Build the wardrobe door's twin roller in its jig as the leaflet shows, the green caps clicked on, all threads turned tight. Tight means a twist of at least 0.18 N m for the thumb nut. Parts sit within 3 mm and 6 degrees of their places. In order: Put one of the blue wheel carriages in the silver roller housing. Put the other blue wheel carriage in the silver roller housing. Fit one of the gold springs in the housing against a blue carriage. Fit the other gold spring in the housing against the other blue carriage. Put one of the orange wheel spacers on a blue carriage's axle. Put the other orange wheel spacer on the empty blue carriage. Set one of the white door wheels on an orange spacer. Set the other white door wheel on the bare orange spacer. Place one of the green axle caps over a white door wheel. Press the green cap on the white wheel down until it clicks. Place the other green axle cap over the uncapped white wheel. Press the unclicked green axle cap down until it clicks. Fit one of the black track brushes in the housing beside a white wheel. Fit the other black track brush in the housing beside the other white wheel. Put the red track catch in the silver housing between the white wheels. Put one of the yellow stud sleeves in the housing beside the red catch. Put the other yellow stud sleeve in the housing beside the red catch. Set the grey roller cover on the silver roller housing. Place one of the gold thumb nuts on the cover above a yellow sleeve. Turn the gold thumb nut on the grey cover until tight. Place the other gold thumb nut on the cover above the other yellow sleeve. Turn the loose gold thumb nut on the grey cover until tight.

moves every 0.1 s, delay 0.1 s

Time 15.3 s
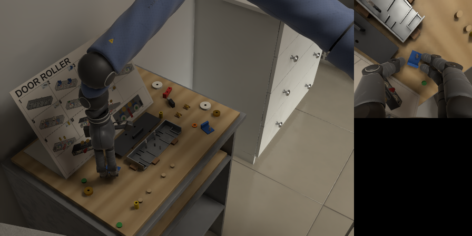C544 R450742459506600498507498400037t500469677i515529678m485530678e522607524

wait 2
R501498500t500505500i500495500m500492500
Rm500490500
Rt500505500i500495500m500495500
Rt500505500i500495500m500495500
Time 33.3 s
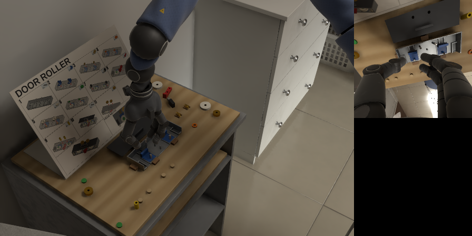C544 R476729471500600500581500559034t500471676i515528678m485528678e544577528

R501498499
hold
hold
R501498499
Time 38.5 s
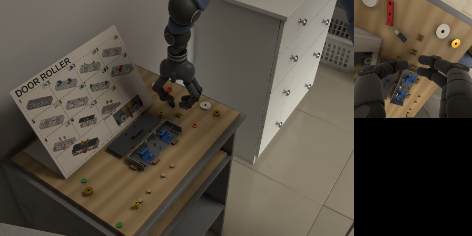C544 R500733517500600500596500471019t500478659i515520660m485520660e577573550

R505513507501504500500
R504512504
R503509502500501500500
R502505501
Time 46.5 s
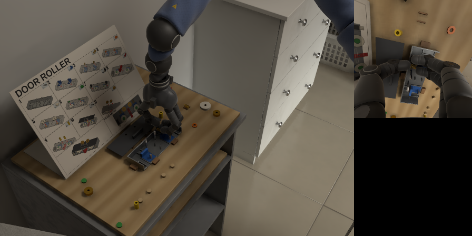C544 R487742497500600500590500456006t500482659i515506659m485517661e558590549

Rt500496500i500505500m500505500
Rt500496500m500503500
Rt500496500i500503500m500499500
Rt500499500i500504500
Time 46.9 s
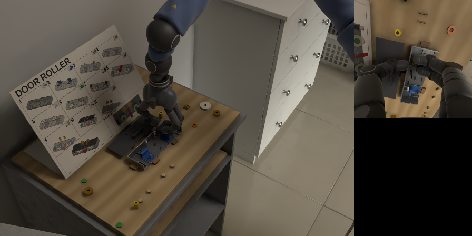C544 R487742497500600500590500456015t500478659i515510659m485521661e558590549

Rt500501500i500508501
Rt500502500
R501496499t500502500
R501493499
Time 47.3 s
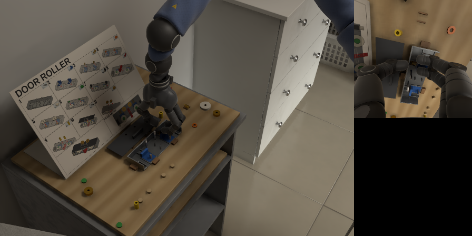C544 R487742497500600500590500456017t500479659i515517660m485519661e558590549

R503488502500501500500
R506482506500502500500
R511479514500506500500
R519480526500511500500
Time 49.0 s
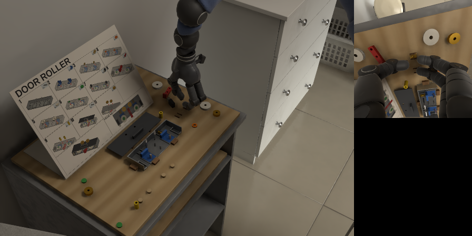C544 R507741527500600500564500423016t500480659i515518660m485519661e581578556

R501510498m500501500
R500512499t500499500
R500509500
R501505500
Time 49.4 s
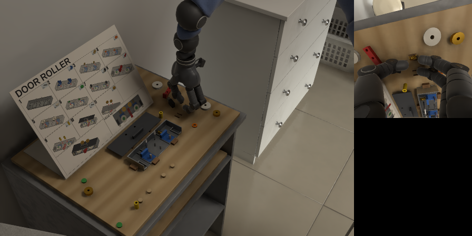C544 R506745526500600500564500423019t500479658i515520660m485520660e579581556

hold
R501499499
hold
hold
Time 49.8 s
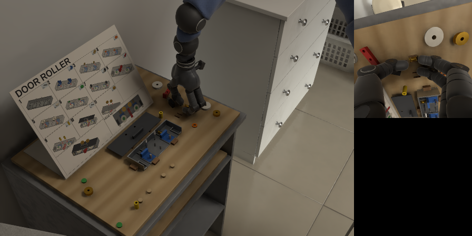C544 R506747526500600500564500423019t500479658i515520660m485520660e578582557

Rt500504500i500496500m500496500
Rt500505500i500495500m500495500
Rt500505500m500495500
Rt500504500i500495500m500495500
Rt500498500i500500499m500495500
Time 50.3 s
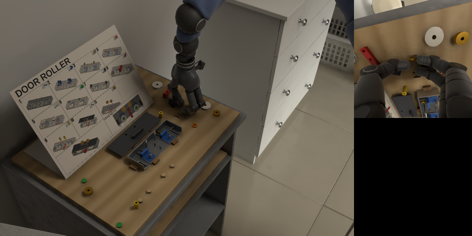C544 R506747526500600500564500423011t500482659i515517661m485515660e578582557

Ri500500499m500495499
Rm500495500
Rt500501500i500499500m500500499
Rt500503498i500498499m500500499
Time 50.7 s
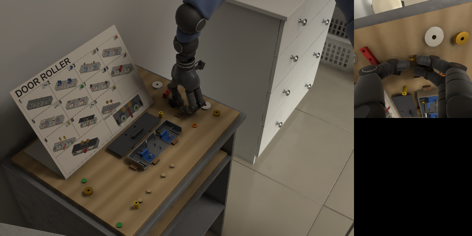C544 R506747526500600500564500423010t500480659i515517660m485510660e578582557

Rt500504500i500497500m500497500
Rt500501500i500500501m500500501
Rt500502499i500498499m500499500
R501498500t500502498
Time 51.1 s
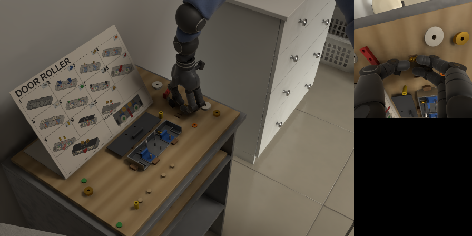C544 R506747526500600500564500423008t500482659i515517661m485509660e578582557

R501497500t500503498i500496498m500499499
R501494500t500503499
R502488499
R502484499
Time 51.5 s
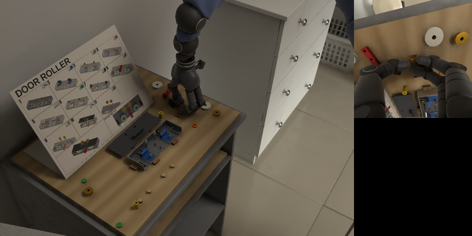C544 R506745527500600500564500423008t500483659i515517661m485509659e580580556

R501484499
R501487500
hold
R501497500
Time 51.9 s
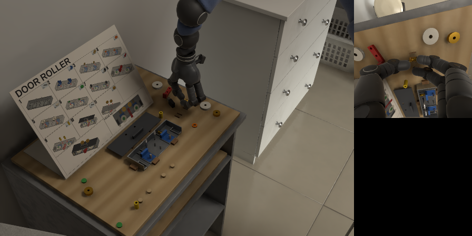C544 R506740527500600500564501423008t500483659i515517661m485508659e582577555

hold
hold
R498492495
R494484489
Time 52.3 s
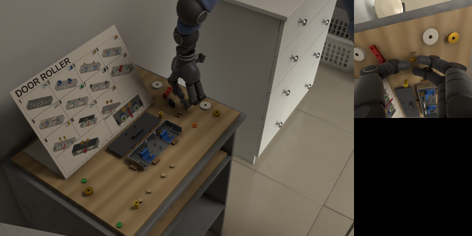C544 R506739527500600500564500423008t500483659i515517661m485508659e582577555

R487477478500499500500
R479475467500498500500
R472479457500498499500
R468486452500497499500
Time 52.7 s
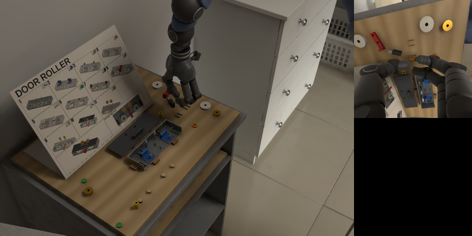C544 R499730516500600500566500425007t500483659i515517661m485508659e576577552

R466492449500497500500e458519490
R466497448499497500500e456524489
R467502449499497500500
R469506452
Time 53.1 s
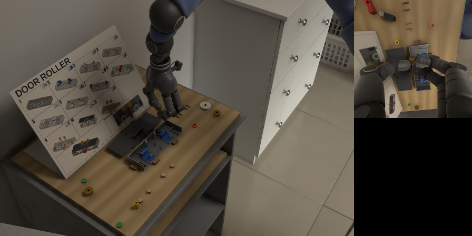C544 R484728494501600500569499428007t500483659i515517661m485508659e558586547

R474511459500498501500
R478515465500498501500
R483517472
R489516481499499501500
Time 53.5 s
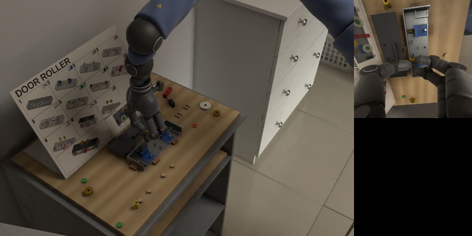C544 R473734477501600501571500429007t500483659i515517661m485508659e543600543

R494511489499499501500
R498504496
hold
hold
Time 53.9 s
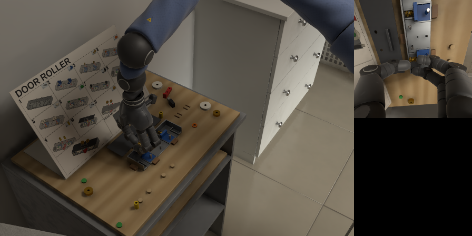C544 R470738473501600500571500430007t500483659i515517661m485508659e540603542

R502499499
R501501499
R501503500
R501503500501500501500
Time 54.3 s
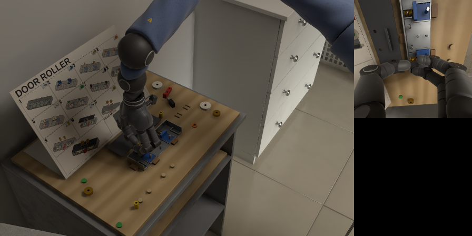C544 R470739473500600500572500430007t500483659i515517661m485508659e539604542

R501502500
R501501500
R501501501
R501501501
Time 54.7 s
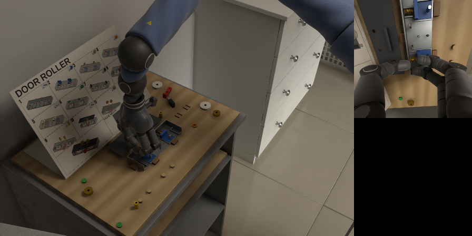C544 R470741473500600501572501430007t500483659i515517661m485508659e539605542

R501501500
hold
R501499499
hold
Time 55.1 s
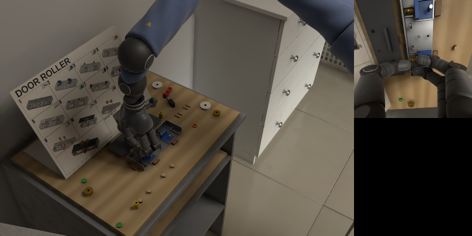C544 R470742473500600501572501430007t500483659i515517661m485508659e538606542

Rt500502499i500495497
hold
Ri500496498
Rt500501500i500499500
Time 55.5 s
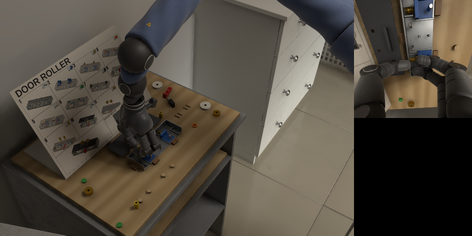C544 R470742473500600501572501430008t500483659i515517660m485508659e538606542

Rt500499500i500501500m500501500
Rt500498500i500503500m500503500
Rt500496500i500504500m500504500
Rt500498500i500502500m500509501
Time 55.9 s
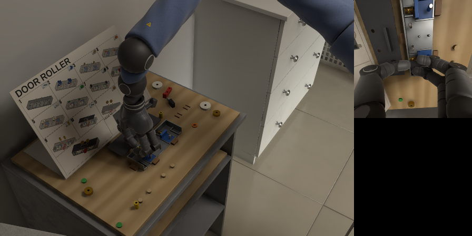C544 R470742473500600501572501430010t500481659i515518660m485510659e538606542

hold
Ri500499500
Rt500500499
R502495500
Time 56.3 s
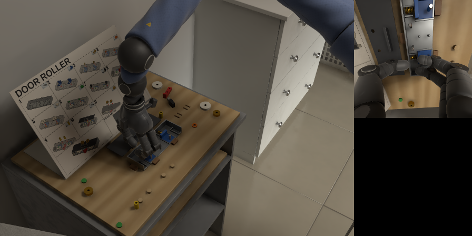C544 R470742473500600501572501430016t500480659i515519661m485518660e538606542

R502490501
R504482506500501500500
R508477514500504500500e515478503
R515478527500508500500e523458498
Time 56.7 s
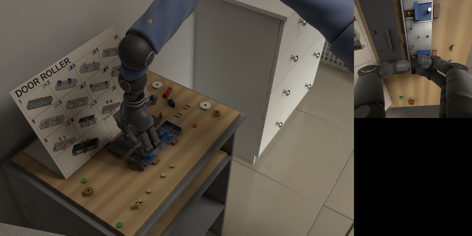C544 R471737475500600500571501429016t500480658i515519660m485518660e542600543

R522482540500511500500e530451497
R526489550500513500500e535464506
R526495555500515500500e537480515
R526500558499516500500e535487515
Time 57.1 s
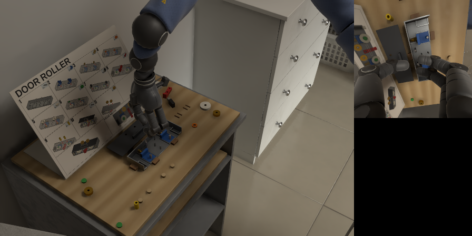C544 R479731493499600501558501418016t500480658i515519660m485518660e558583545

R525502559500516499500
R523503558500515499500
R520504559501515500500
R517504560501515500500
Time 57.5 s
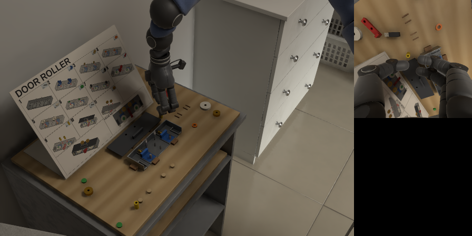C544 R489733518500600499537499407016t500480658i515519660m485518660e572577551

R512503561501514500500
R503504561500513500500
R494503561501512500500
R481503557501509500500
